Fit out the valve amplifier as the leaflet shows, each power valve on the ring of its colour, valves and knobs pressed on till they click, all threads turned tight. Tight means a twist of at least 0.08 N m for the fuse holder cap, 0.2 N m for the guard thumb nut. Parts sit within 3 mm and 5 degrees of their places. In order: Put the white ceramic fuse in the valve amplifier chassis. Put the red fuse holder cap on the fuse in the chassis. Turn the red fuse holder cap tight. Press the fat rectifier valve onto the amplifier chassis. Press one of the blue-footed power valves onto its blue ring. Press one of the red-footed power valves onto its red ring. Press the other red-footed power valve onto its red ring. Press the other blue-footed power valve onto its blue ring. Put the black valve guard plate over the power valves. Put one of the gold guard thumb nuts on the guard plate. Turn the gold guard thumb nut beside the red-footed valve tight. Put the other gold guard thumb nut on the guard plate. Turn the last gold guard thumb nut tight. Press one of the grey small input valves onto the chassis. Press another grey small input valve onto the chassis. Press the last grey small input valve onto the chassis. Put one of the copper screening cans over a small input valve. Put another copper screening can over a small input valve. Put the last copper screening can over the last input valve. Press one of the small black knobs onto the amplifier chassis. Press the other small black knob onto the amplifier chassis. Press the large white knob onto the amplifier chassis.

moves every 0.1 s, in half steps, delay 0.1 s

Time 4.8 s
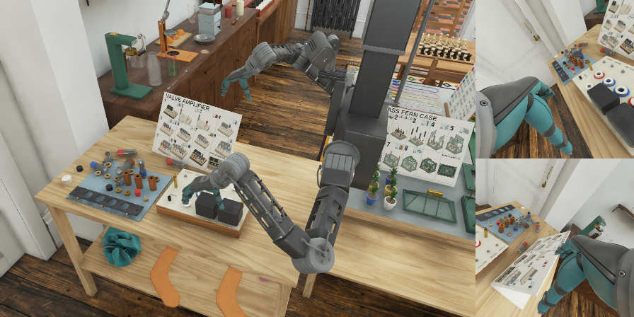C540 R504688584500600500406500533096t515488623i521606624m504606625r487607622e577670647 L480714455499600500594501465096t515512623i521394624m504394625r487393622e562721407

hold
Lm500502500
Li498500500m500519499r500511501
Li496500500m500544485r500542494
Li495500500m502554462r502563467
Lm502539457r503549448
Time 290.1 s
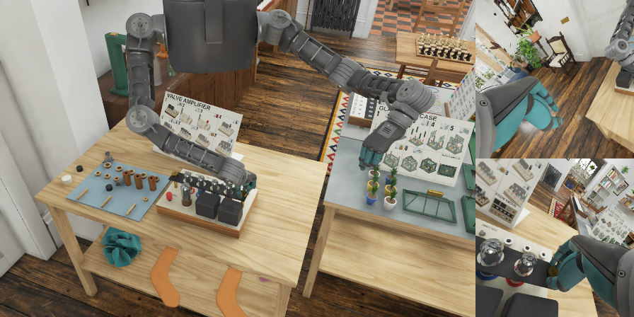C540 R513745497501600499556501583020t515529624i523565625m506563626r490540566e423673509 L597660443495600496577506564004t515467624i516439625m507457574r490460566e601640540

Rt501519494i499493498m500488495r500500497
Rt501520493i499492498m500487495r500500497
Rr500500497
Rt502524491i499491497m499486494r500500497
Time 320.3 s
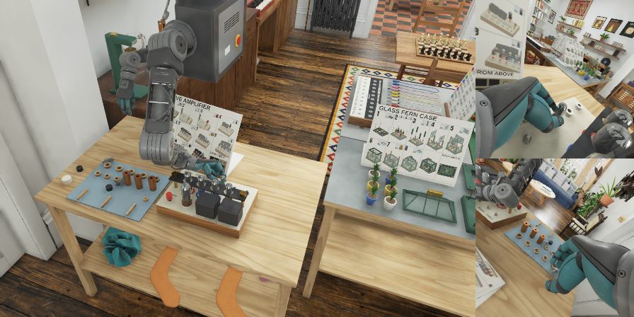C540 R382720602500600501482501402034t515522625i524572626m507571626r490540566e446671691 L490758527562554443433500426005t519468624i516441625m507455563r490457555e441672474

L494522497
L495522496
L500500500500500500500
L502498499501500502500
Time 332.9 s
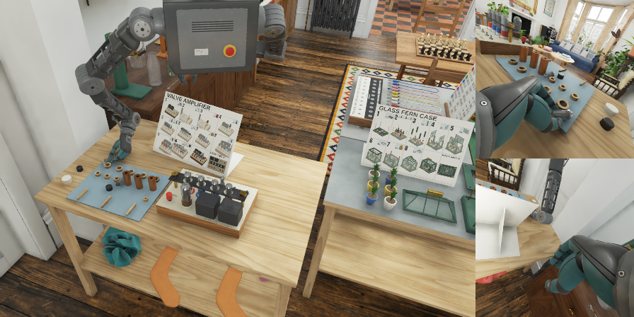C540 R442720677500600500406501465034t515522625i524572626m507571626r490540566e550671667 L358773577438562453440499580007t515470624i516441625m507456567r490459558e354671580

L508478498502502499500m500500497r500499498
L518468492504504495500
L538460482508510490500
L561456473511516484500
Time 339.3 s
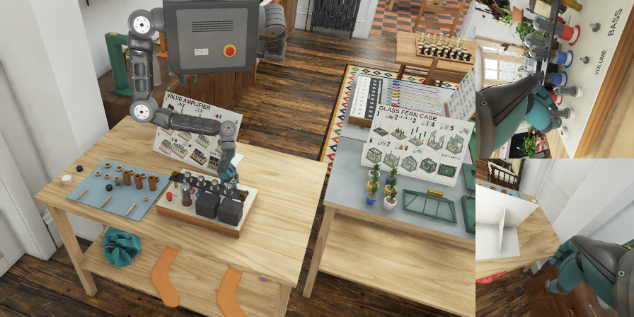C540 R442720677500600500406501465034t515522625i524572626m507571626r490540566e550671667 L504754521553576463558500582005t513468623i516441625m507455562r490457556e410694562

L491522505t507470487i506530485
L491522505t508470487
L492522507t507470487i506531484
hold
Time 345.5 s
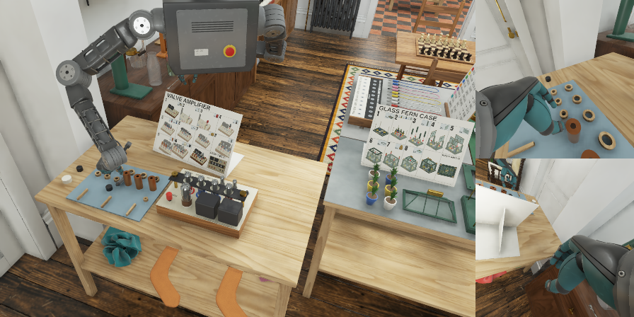C540 R442720677500600500406501465034t515522625i524572626m507571626r490540566e550671667 L376756535516592536592500461019t515477625i515429625m507456574r490460566e350659560

L496540500
L497526499
hold
hold
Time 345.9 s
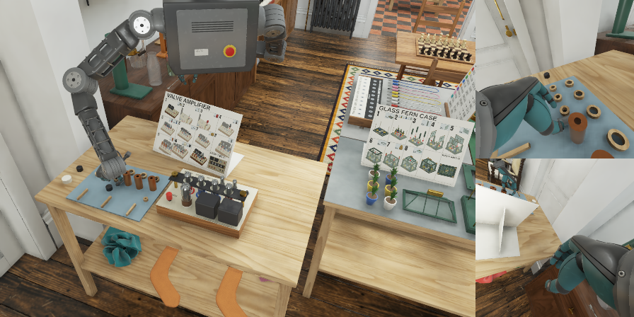C540 R442720677500600500406501465034t515522625i524572626m507571626r490540566e550671667 L374765535515591538592502461019t515477625i515429625m507456574r490460566e355664558

hold
L503508501
L504516500
L507526500499498498500
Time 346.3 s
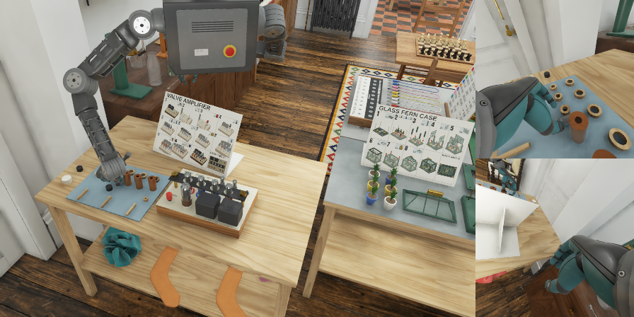C540 R442720677500600500406501465034t515522625i524572626m507571626r490540566e550671667 L374766535514592538592502461019t515477625i515429625m507456574r490460566e355665558

L507530500
L504528500499500498500
L502520499
L497510499
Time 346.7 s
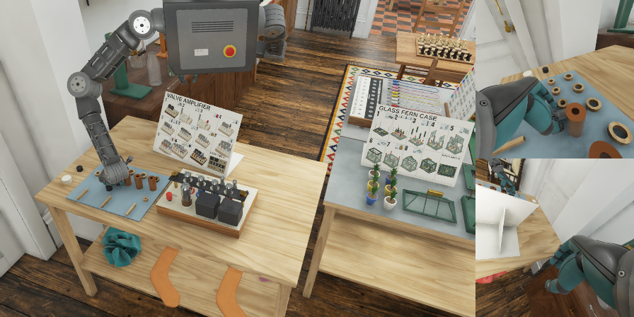C540 R442720677500600500406501465034t515522625i524572626m507571626r490540566e550671667 L376772535515591537592501461019t515477625i515429625m507456574r490460566e358668558

hold
hold
hold
Lt500494500i500504500
hold
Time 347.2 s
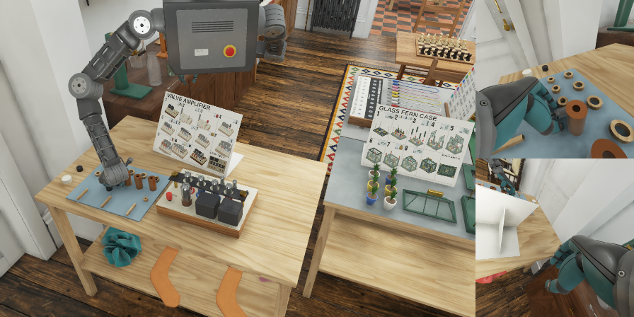C540 R442720677500600500406501465034t515522625i524572626m507571626r490540566e550671667 L375773535515592537592501461019t515477625i515429625m507456574r490460566e359669558

Lt500494500i500504500
Lt500495500i500504500
Lt500496500i500504500
Lt500495500i500504500
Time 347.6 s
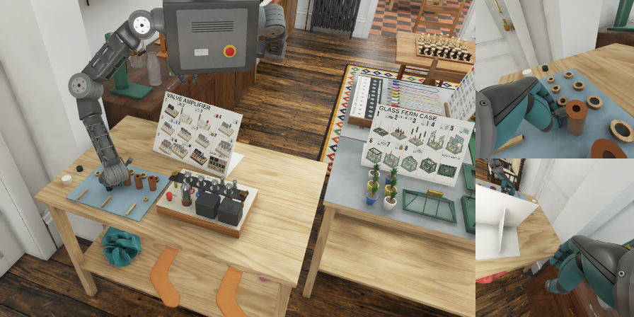C540 R442720677500600500406501465034t515522625i524572626m507571626r490540566e550671667 L375773535515592537592501461009t515469625i515434625m507456574r490460566e359668558

Lt500497499i500502499
Lt501493498i501507498m500500498r500500498
Lt501489496i502512497m500500497r500500497
Lt501488496i502512497m500500497r500500497
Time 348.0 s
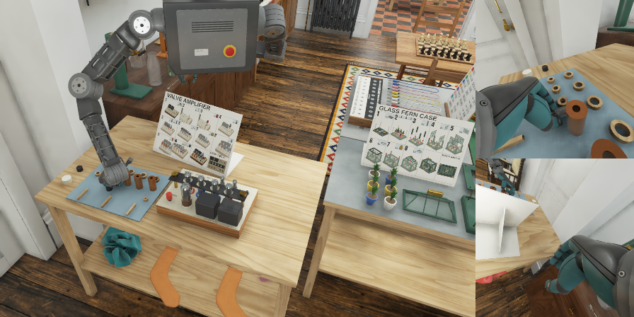C540 R442720677500600500406501465034t515522625i524572626m507571626r490540566e550671667 L375773535515592537592501461007t515468624i515435625m507456573r490460565e359668558

Lt501488496i502512496m500500497r500500497
Li501512496m500500497r500500497
Lt500492498i500508498m500500497r500500497
Lt500495499i500505499m500500497r500500497
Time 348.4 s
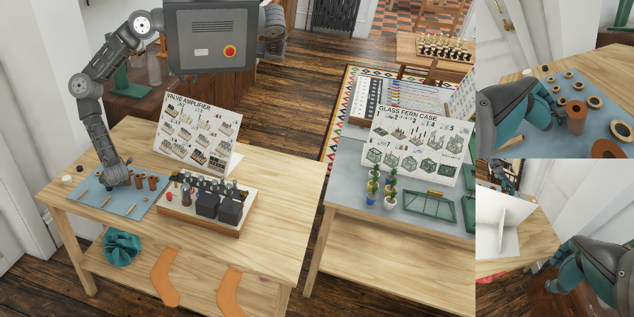C540 R442720677500600500406501465034t515522625i524572626m507571626r490540566e550671667 L375773535515592537592501461006t515467624i516436625m507456569r490460561e359668558

Lm500500497r500499498
L500496500
L500490500r500499500
L497480499
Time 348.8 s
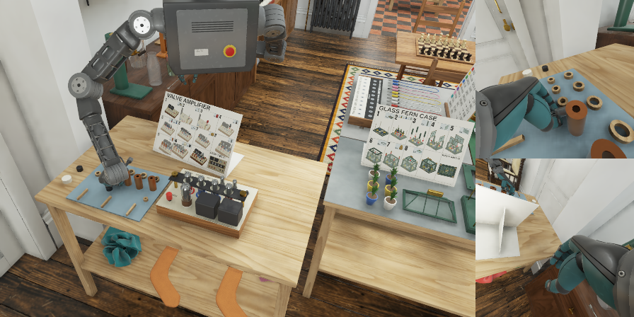C540 R442720677500600500406501465034t515522625i524572626m507571626r490540566e550671667 L375772535515592537592501461007t515468624i515436625m507456566r490459558e359668558

L489470497
L474460495
L453450491
L436448487497500499500
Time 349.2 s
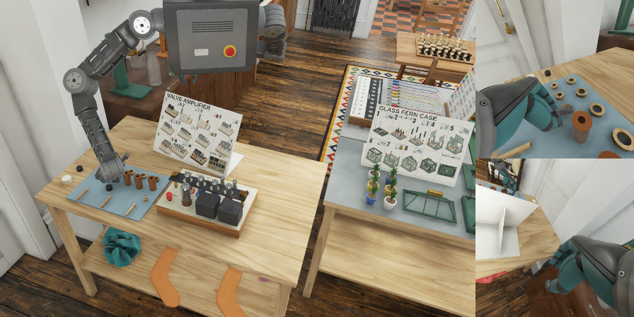C540 R442720677500600500406501465034t515522625i524572626m507571626r490540566e550671667 L372765534515592537592500461007t515468624i515436625m507456566r490458559e355664558

L425456484
L429478486497502499500
L442504488498502501500
L463526492
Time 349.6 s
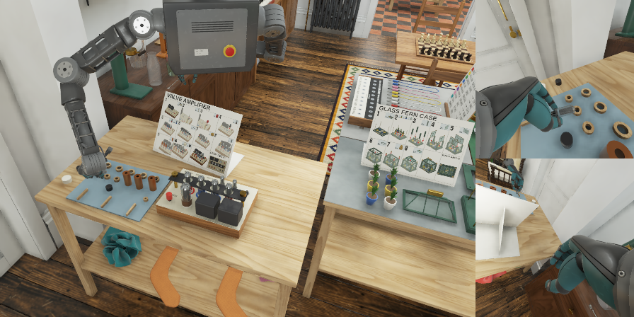C540 R442720677500600500406500465034t515522625i524572626m507571626r490540566e550671667 L357758531516592535592499460007t515468624i515436625m507456566r490458559e348655560

L481540495
L493542500t500494498
L498534501
L500522500
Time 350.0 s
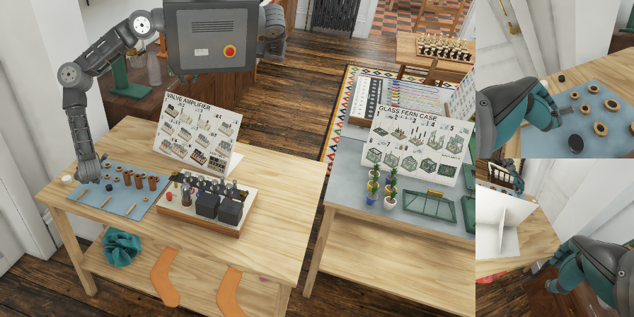C540 R442720677500600500406501465034t515522625i524572626m507571626r490540566e550671667 L353766530516592535592500460007t515468624i515436625m507456566r490458559e351659559

hold
L500502500498500501500t501495499
hold
hold
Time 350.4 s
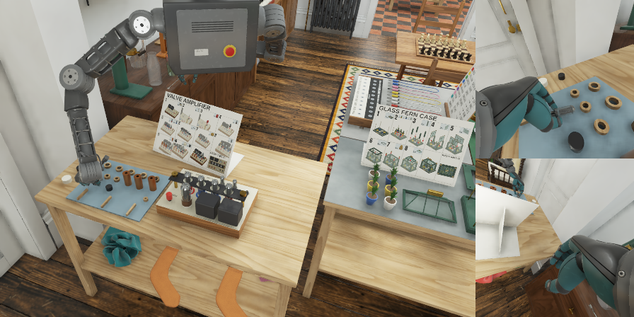C540 R442720677500600500406501465034t515522625i524572626m507571626r490540566e550671667 L353768530515593535592500460007t515468624i515436625m507456566r490458559e352661558

L500502500
L500508500
L500512500
L500512500498500501500e508512505
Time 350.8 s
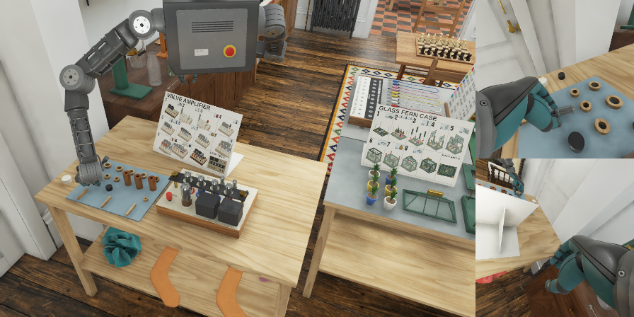C540 R442720677500600500406501465034t515522625i524572626m507571626r490540566e550671667 L353769530515593535592500460007t515468624i515436625m507456566r490458559e353661558

L500510500
L499512503
L500512500
L499510498
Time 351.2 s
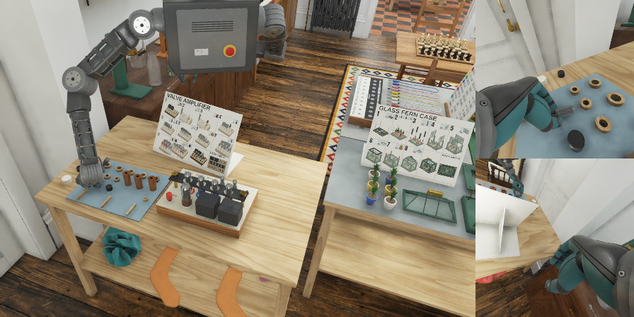C540 R442720677500600500406501465034t515522625i524572626m507571626r490540566e550671667 L353772530515593534592500460007t515468624i515436625m507456566r490458559e354663559

L500508500
L500508500
L502508499
L500500500t500494499
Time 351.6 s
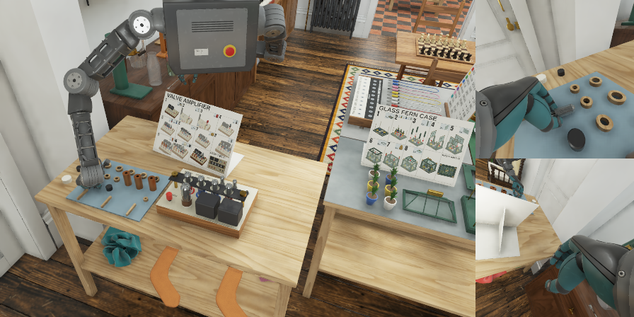C540 R442720677500600500406501465034t515522625i524572626m507571626r490540566e550671667 L353773530515593534592500460007t516468624i515436625m507456566r490458559e355665558

Lt499493498i501507498
Lr500499499
Lm500499499
hold
hold
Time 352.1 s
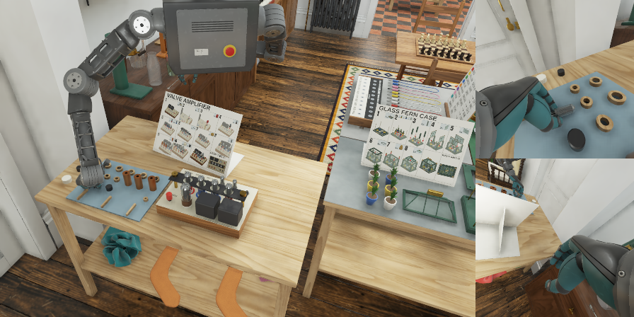C540 R442720677500600500406501465034t515522625i524572626m507571626r490540566e550671667 L353773530515593534592500460007t515468624i515436625m507455565r490457558e355664558

Lt500494499i501505499
Lt500498500i500502500
Lt500501500i500499500
Lt500503500i500498500
Lt500503500i500498500
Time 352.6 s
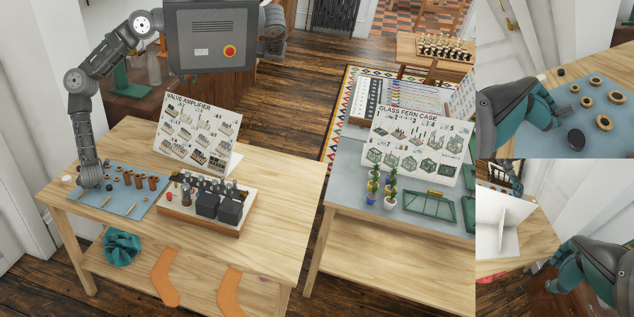C540 R442720677500600500406501465034t515522625i524572626m507571626r490540566e550671667 L353773530515593534592500460008t515468624i515435626m507455565r490457558e355664558

hold
Lt500502500i500500499
Li500501500
Lt500502500
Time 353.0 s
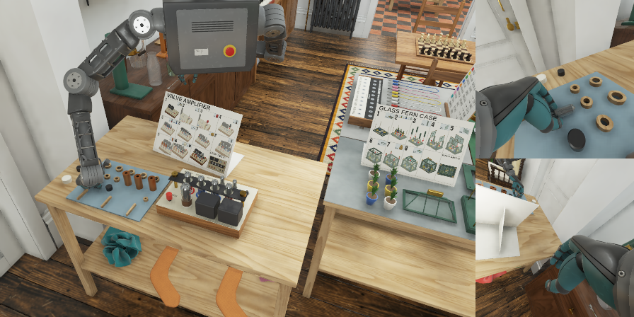C540 R442720677500600500406501465034t515522625i524572626m507571626r490540566e550671667 L353773530515593534592500460012t515471624i515433625m507455565r490457558e355664558

hold
hold
L496496509t500506500i500497500m500500502r500501502
L492492518t500507500i500496500m500502504r500501505
L491482517500496500500t500504500m500501503r500502506
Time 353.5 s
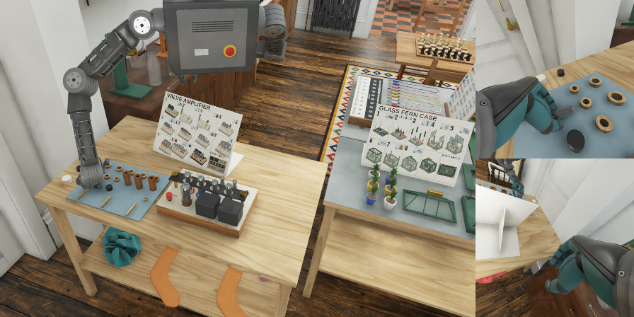C540 R442720677500600500406501465034t515522625i524572626m507571626r490540566e550671667 L353773531515593534592500461016t515475624i515432625m507455566r490458559e355664559

L497472506502488499500m499500506r500501505
L502470499502472499500t500499500m499500506r500501503
L504474500502460499500m500500502
L504484502504448500500m500500502r500500501
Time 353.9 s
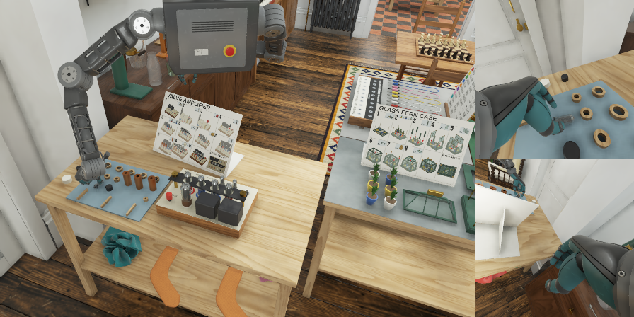C540 R442720677500600500406501465034t515522625i524572626m507571626r490540566e550671667 L352767533510593536596500474019t515477624i515429626m506457573r490460565e350659560

L505490501504440500500
L507494500504434500500
L506494503504434500500
L505494504505434501500
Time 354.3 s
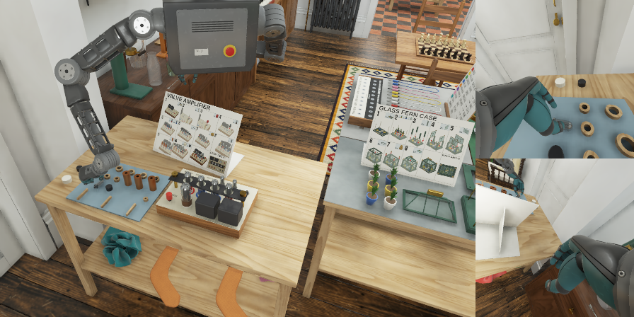C540 R442720677500600500406501465034t515522625i524572626m507571626r490540566e550671667 L353765533493592540598500517019t515477624i515429626m506457574r490460566e348656561

L506494503504434502500
L508494505504436502500
L506494506504436502500
L506494506502434503500
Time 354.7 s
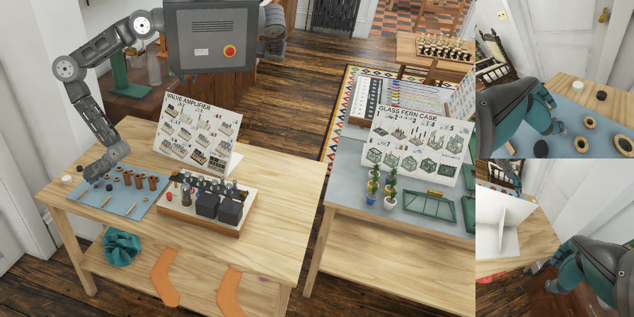C540 R442720677500600501406501465034t515522625i524572626m507571626r490540566e550671667 L353763534474590535580499560019t515477624i515429626m506457574r490460566e346653563

L506494506502434503500
L506496506503436505500
L504494507501436506500
L504494507500434504500
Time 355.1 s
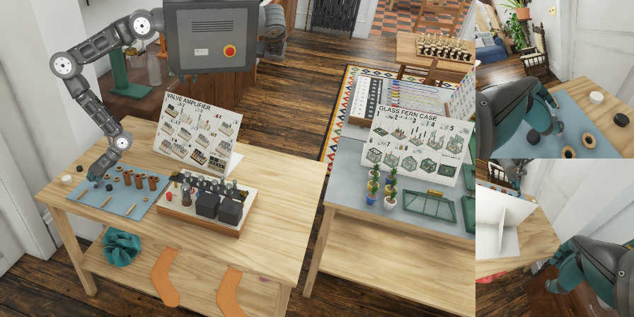C540 R442720677500600501406501465034t515522625i524572626m507571626r490540566e550671667 L354762534458588520543500590019t515477624i515429626m506457574r490460566e343649565

L502494508500434504500
L502494508500434504500
L502494508500434504500
L500494507498434504500
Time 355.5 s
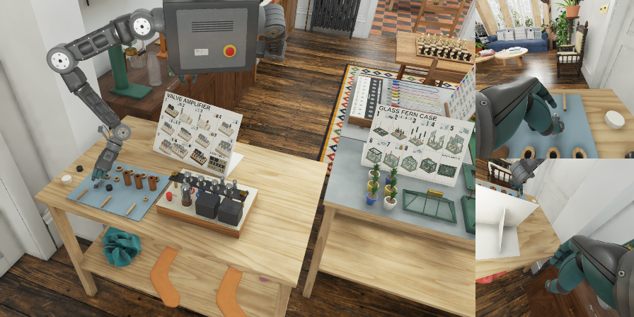C540 R442720677500600501406501465034t515522625i524572626m507571626r490540566e550671667 L355761535450587498496500600019t515477624i515429626m506457574r490460566e340644568

L500494507498434504500
L500496507498434504500
L500494507498436504500
L499494505496436505500
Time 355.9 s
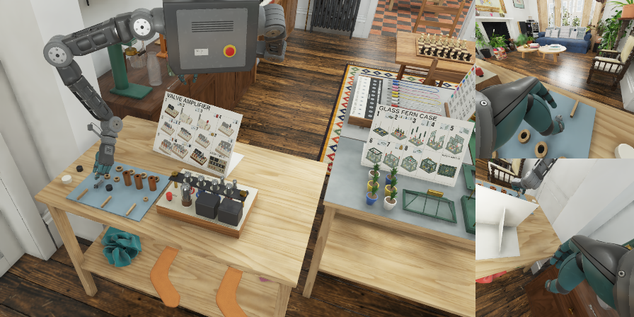C540 R442720677500600501406501465034t515522625i524572626m507571626r490540566e550671667 L355759536454585474451500587019t515477624i515429626m506457574r490460566e338638571

L499494505495434503500
L500502504497438502500
L499508503497444502500
L499518503497456502500
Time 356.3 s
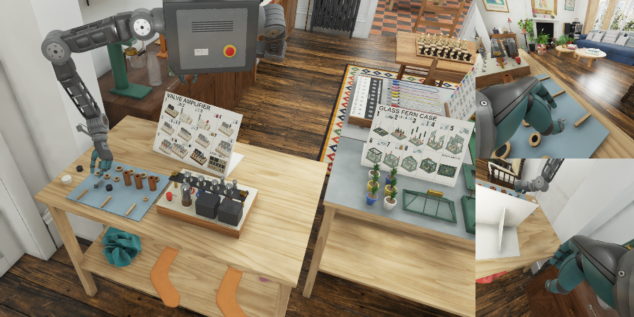C540 R442720677500600500406500465034t515522625i524572626m507571626r490540566e550671667 L355759536469583454418500557019t515477624i515429626m506457574r490460566e336634572

L500524504498468501500
L501526502500482500500
L502524499500492500500
L502514499
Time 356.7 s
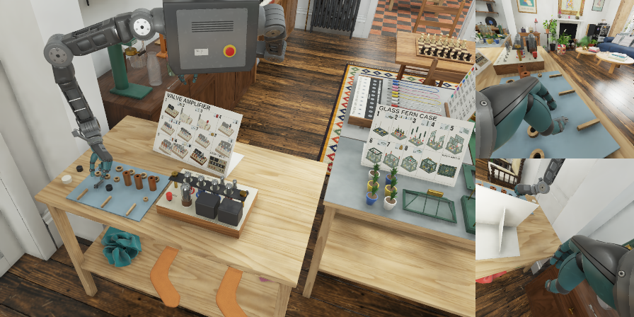C540 R442720677500600500406501465034t515522625i524572626m507571626r490540566e550671667 L356764537478582447408500539019t515477624i515429626m506457574r490460566e337638571

hold
hold
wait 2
L500508500
L500518500
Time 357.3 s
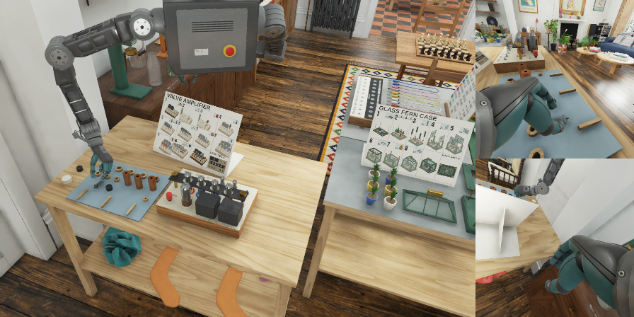C540 R442720677500600500406501465034t515522625i524572626m507571626r490540566e550671667 L356765537478582447408500539019t515477624i515429626m506457574r490460566e338639571

L502528499501500502500
L503534501
L500530500
L501522502
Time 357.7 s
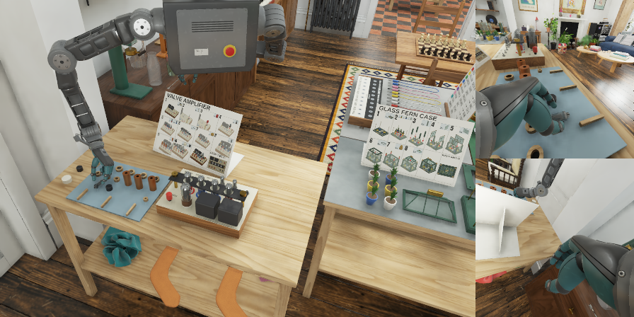C540 R442720677500600500406501465034t515522625i524572626m507571626r490540566e550671667 L356770537478582447408500539019t515477624i515429626m506457574r490460566e340644571

L500510500
hold
hold
Lt500496500i500505500
hold
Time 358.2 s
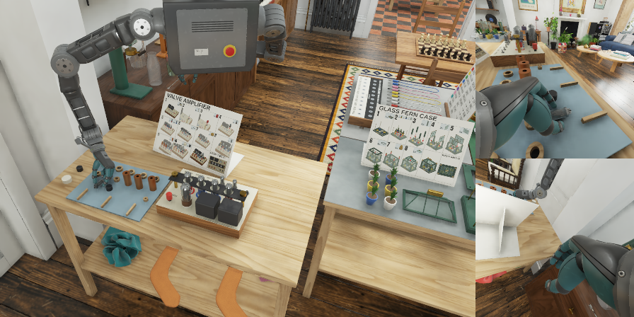C540 R442720677500600500406501465034t515522625i524572626m507571626r490540566e550671667 L356773537478582448408499539019t515477624i515429626m506457574r490460566e341647571

Lt500496500i500505500
Lt500496500i500506500
Lt499496500i500506500
Lt499496500i500506500
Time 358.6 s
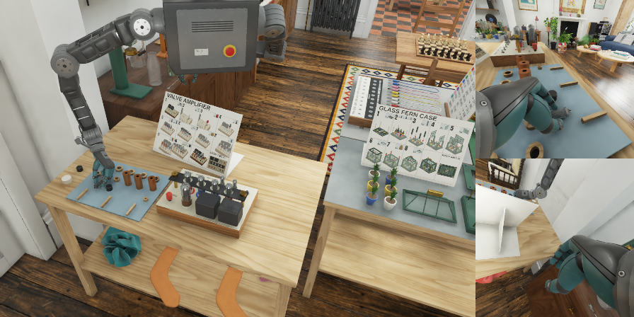C540 R442720677500600500406501465034t515522625i524572626m507571626r490540566e550671667 L356773537478582448408499539011t516472624i516436626m506457574r490460566e341647571

Lt499496500
Lt500493498i501509497m500500499
Lt502485495i503517494m500500497r500500497
Lt502478491i504522490
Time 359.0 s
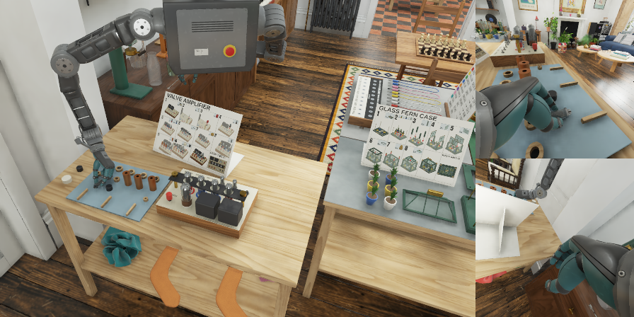C540 R442720677500600500406501465034t515522625i524572626m507571626r490540566e550671667 L356773537478582448408499539007t515470625i515440626m506457574r490460566e341647571

Lt503478492i504521491m500500497r500500497
Lt503477492i504522491m500500497r500500497
Lm500500497
Lm500500497r500500497
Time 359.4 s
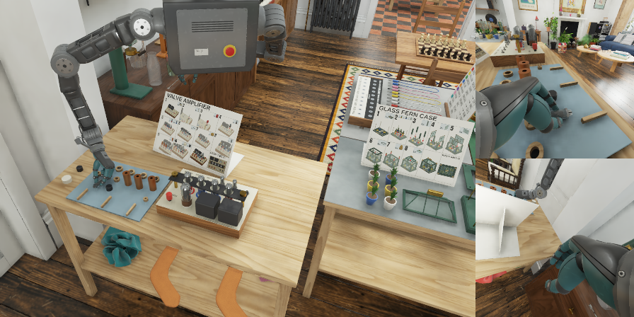C540 R442720677500600500406501465034t515522625i524572626m507571626r490540566e550671667 L356773537478582448408499539005t515469624i518441625m506456570r490460562e341647571

hold
Lt504477492m500500497r500499497
L500494500
L500482500t505477492m500500497r500499498
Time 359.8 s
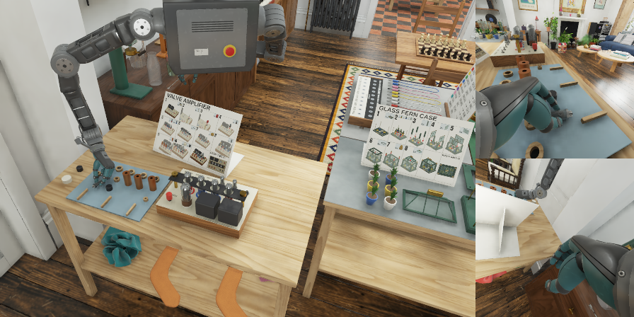C540 R442720677500600500406501465034t515522625i524572626m507571626r490540566e550671667 L356773537478582448408499539005t514469624i520441626m506456567r490459558e341647571

L499464498
L502446499
L506424499502502499500t506477492m500499499r500499499
L517412497505506497500
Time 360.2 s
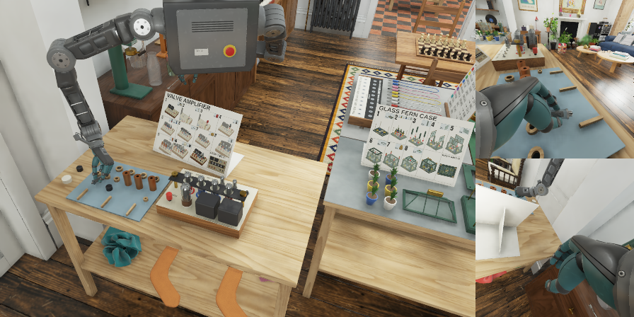C540 R442720677500600500406501465034t515522625i524572626m507571626r490540566e550671667 L356766537477582448408499539005t514469624i520441626m506456564r490458557e338640571

L539414491511510496500
L565424487517516493500
L592442483521524488500
L610458482525530483500t506477492
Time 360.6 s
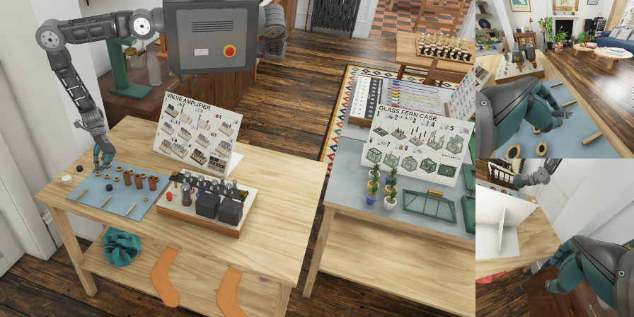C540 R442720677500600500406500465034t515522625i524572626m507571626r490540566e550671667 L364749535476586456411498546005t515469624i520441626m506455563r490457556e334622572

L622468479527534479500
L627472479528534477500
L628474480529534474500
L626474481526534473500
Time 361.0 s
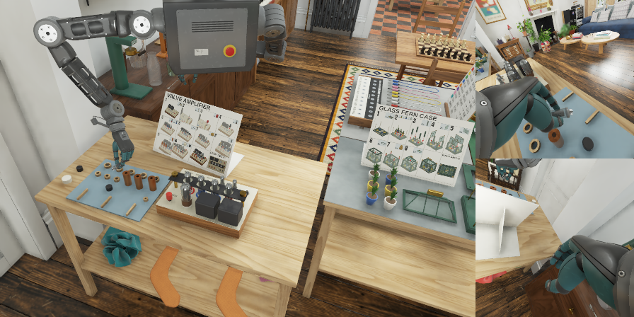C540 R442720677500600500406501465034t515522625i524572626m507571626r490540566e550671667 L388741532481596478424500565006t517469624i520441626m506455563r490457556e334621572

L625472480525536471500
L623474481522536471500
L623474481521534469500t505477492i500523490e526572469
L622474482519534470500e531580470
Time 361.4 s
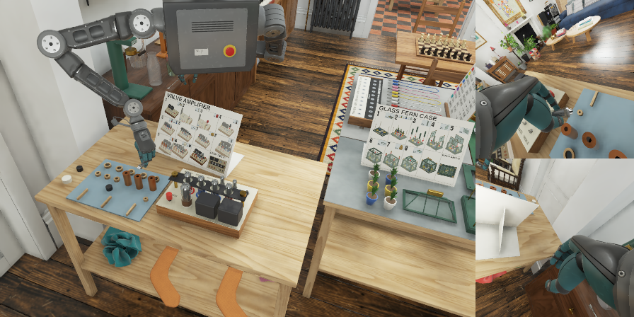C540 R442720677500600500406501465034t515522625i524572626m507571626r490540566e550671667 L415736528498600498443500582006t518469624i520441626m506455563r490457556e337632566

L623474483518536468500
L623476483515536466500
L622476482512534465500
L623476483509534464500
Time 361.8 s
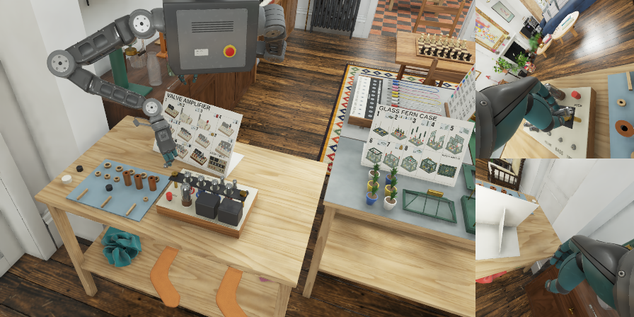C540 R442720677500600500406501465034t515522625i524572626m507571626r490540566e550671667 L442730525522597509465499594006t519469624i520441626m506455563r490457556e345649559

L624476485506534464500
L622476486505536465500
L622476486502536464500
L623478488499534463500
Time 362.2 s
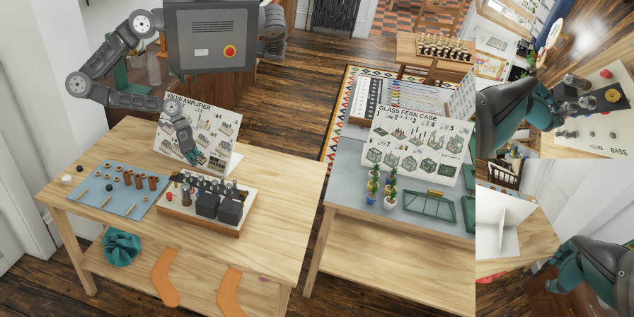C540 R442720677500600500406501465034t515522625i524572626m507571626r490540566e550671667 L469725521548588505489500599006t519469624i520441626m506455563r490457556e359668555

L624478489497534464500
L624478489496534465500
L619484490494534466500e615564530
L608494490492530467500e609548531
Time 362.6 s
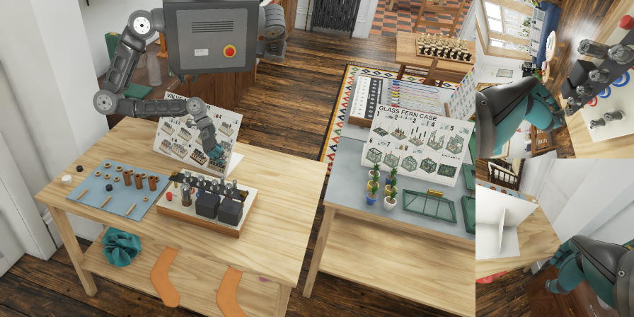C540 R442720677500600500406501465034t515522625i524572626m507571626r490540566e550671667 L495720518568572490515500599006t519469624i520441626m506455563r490457556e381686559

L586514493492524475500e588534531
L562538496493518483500e566524529
L534564499495510491500e539514523
L513584499497504495500e519508517
